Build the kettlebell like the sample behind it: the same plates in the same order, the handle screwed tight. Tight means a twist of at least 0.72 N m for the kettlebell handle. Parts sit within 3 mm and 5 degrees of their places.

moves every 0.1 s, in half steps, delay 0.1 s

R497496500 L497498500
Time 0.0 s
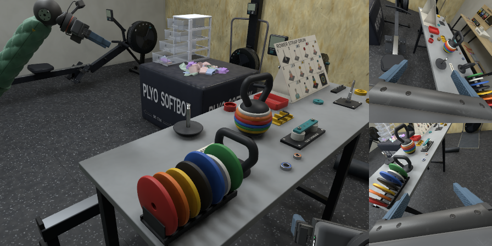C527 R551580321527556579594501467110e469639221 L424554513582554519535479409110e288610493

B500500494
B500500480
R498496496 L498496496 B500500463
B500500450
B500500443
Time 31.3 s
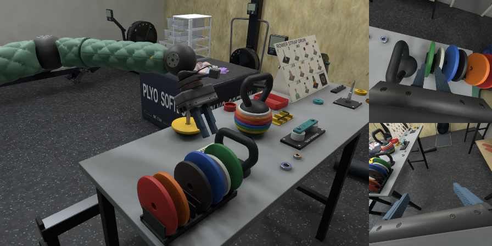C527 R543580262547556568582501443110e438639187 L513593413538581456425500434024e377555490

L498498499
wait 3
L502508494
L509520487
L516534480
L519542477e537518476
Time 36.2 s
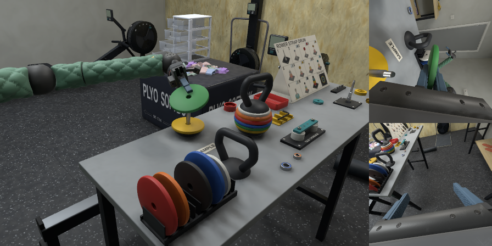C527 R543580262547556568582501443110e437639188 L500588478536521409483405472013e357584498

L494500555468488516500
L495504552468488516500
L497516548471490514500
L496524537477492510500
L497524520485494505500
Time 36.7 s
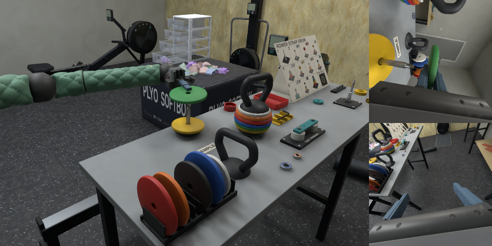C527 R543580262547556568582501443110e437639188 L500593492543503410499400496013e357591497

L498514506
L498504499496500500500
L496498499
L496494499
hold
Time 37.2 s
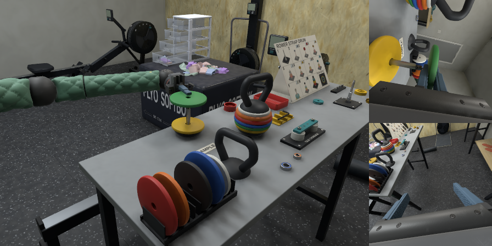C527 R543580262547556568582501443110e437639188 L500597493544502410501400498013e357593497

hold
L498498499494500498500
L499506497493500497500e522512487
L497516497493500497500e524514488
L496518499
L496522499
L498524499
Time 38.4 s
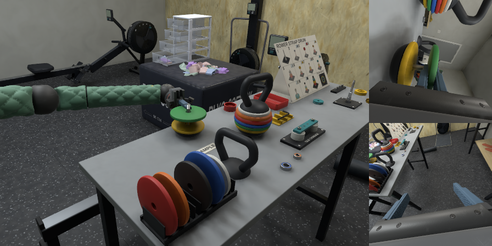C527 R543580262547556568582501443110e437639188 L500612493544499410500400501013e359600493

hold
hold
hold
hold
L498494499503500503500
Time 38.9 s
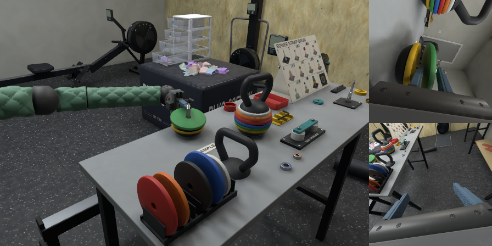C527 R543580262547556568582501443110e437639188 L500614493544499410499400500031e359600493

L497496501509500505500
L495498502518500509500
L493498506527500515500
L490498515530500516500
L484498526528500515500
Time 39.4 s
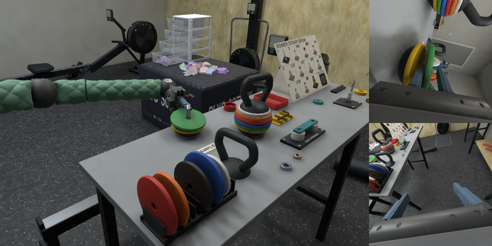C527 R543580261547556568582501443110e437639188 L500615493543522412510402480031e358591496

L476496546528500515500
L468492561529500513500
L466476562529502509500
L468454554528506504500
L481424533526510495500
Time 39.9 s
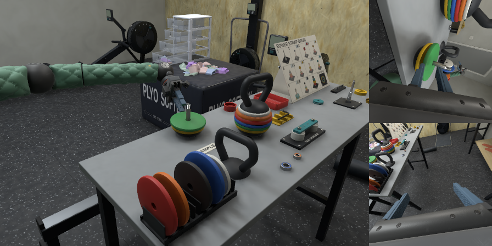C527 R543579262547556568582501443110e437639188 L493610508538548421518412455030e356577500

L492406510522516487500e519436496
L495402490524520483500e520442497
L497416469524520481500e507456498
L498444439522522481500
L499470414522522481500
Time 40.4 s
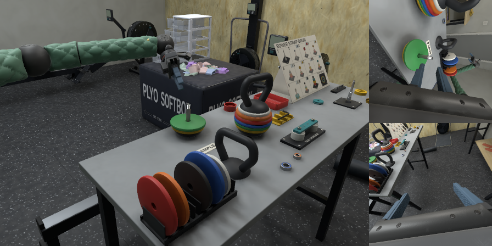C527 R543580262547556568582501443110e437639188 L492589502533560427495424436030e354563502

L503492398522520483500
L504498394520518482497
L505502393520518482500
L503502396520518482500
L505502393520520482500e517494494
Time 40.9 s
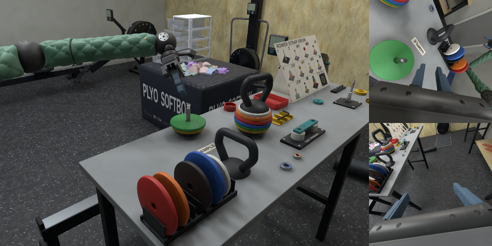C527 R543580262547556568582501443110e437639188 L494589473531569434470441425027e351562503

L503500396521518485500e524490492
L504500394521518484500e528488489
L504502394520518482500e530488488
L505502393520520482500
L506498395520518482497
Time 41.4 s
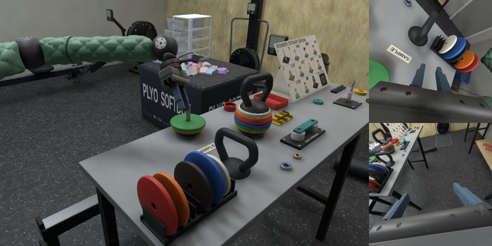C527 R543580262547556568582501443110e438639187 L496590443531576443448463423027e355557501

L505502397521518485500
L505502397521518485500
L506500395520518482500
L505500399519518484500
L504500407518518486500
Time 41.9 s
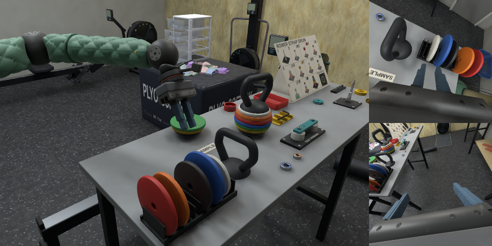C527 R543580262547556568582501443110e438639187 L498591417535581452433486427024e363553497

L503498424514514486500e547480473
L501498447510510491500
L498498471506504496500
L496500488503502497500
L498496495
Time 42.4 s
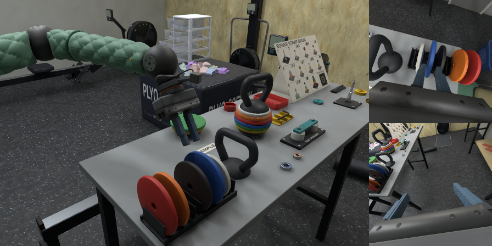C527 R543580262547556568582501443110e437639188 L499592401537583458425500434024e372547492

hold
hold
hold
L502508494
L509522487
L516536480
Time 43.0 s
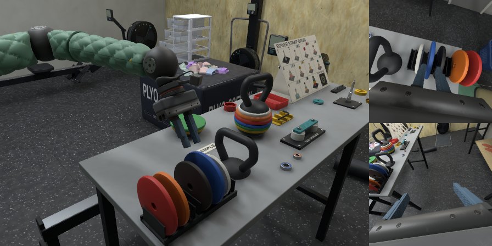C527 R543579262547556568582501443110e437639187 L501594399537583458425500434024e374549491

L518544477
L519548473
L518542477
L513532483
L506518490
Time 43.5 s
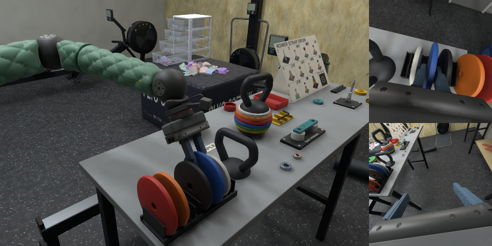C527 R543580262547556568582501443110e437639188 L506606393537583458425500434024e381555487

L500506494
hold
hold
L497496501500500500476
hold
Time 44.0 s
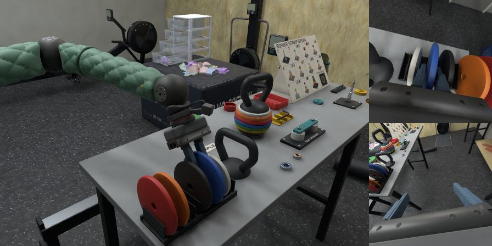C527 R543579262547556568582501443110e437639188 L507608393537583458425500434018e382555487

hold
hold
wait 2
L492482503
L488464508
L483440517
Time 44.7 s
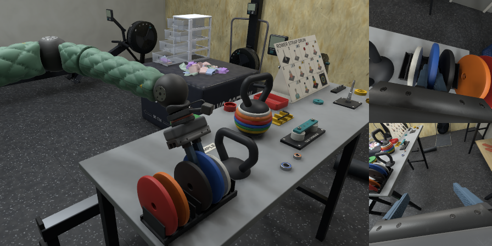C527 R543580262547556568582501443110e437639188 L506606394537583458425500434013e381554487

L476424523e484470509
L466416534e470468516
L453406549e456472524
L449406560496500500500e449480527
L454418564493498502500e449490527
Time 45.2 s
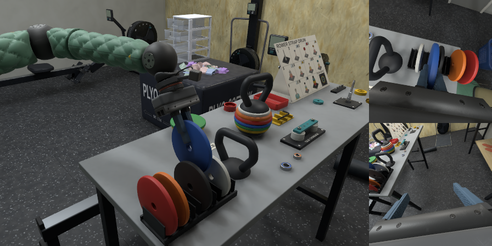C527 R543579262547556568582501443110e437639188 L496585404536583458425499434013e369545494

L466442572483494504500e454510525
L479462578474490511500
L490486576468488516500
L500496566469488514500
L503504563469486514500
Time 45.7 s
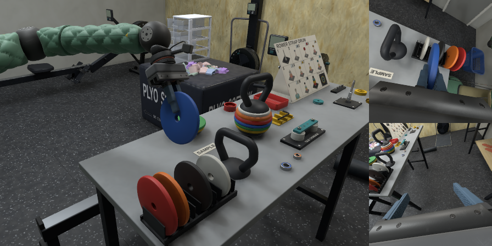C527 R543580262547556568582501443110e437639187 L492579423531576443432475431013e357552500

L504502562468486516500
L502502563468488516500
L502504563468488516500
L502504563468488516500
L504502562468488516500
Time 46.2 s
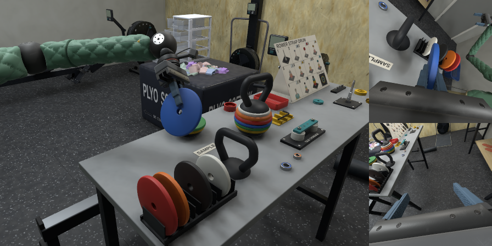C527 R543579262547556568582501443110e437639188 L493582440528561426447446435013e354564502

L503502563466486515500
L504502562466486515500e506536496
L503502563468488516500
L504500562468488516500
L504502562468488516500
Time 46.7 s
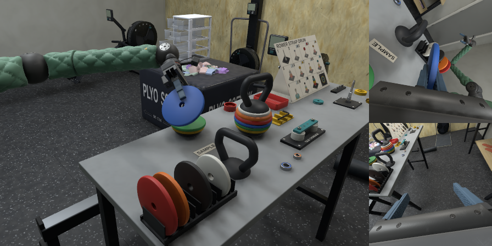C527 R543580262547556568582501443110e437639188 L495585458529542414465421449013e353574502

L505502564466486515500
L505502564466488515500
L504502562468488516500
L504502562468488518500
L505500564466488517500
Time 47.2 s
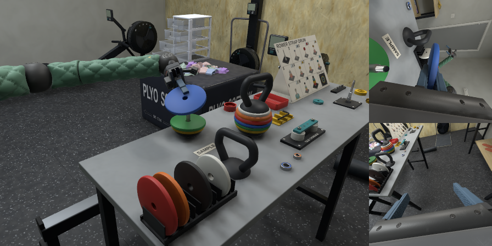C527 R543580262547556568582501443110e437639188 L498588476535521409484405472013e354582500

L506502562466488515500
L507504560469488514500
L503516553472490513500
L503524542477490510500
L500522522485494505500
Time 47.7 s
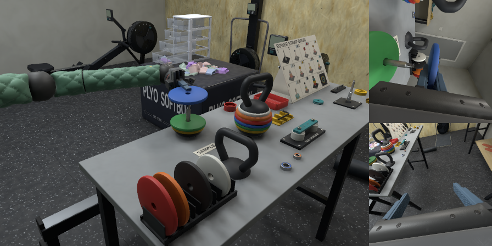C527 R543580262547556568582501443110e437639188 L500593492543503410499400497013e356589497

L498512506
L498502499
L496496499
L496494499496500500500
hold
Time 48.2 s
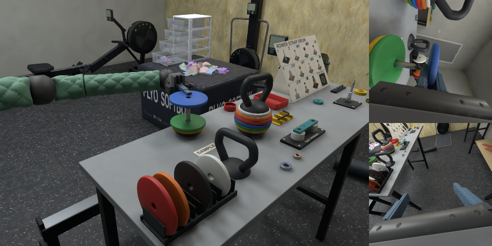C527 R543580262547556568582501443110e437639188 L500597493544502410501400498013e357591497

hold
hold
L496500499494500498500
L496510499493500497500
L498518499493500497500
L498524499e521514485
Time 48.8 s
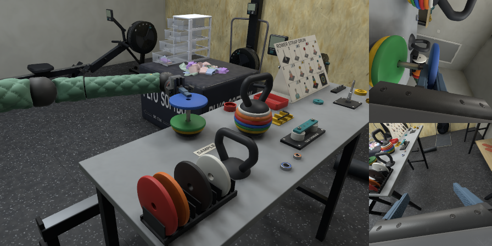C527 R543580262547556568582501443110e437639188 L500600493544499410500400501013e357594496

L496528499494500498500
L496526500
L496526499
L496520499498500499517
L496508499
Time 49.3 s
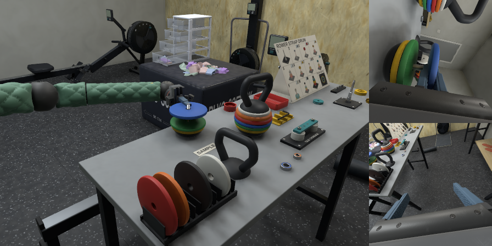C527 R543580262547556568582501443110e437639188 L500610493544499410499400501013e358597494

hold
hold
hold
hold
L498494499503500503500
L497496501510500506500
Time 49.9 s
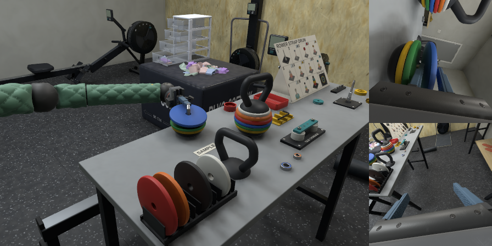C527 R543580262547556568582501443110e437639188 L500610493544499410500400500031e359597495

L497498503518500509500
L493500506525500514500
L490500515528500515500
L484500524531500514500
L475498542529498513500
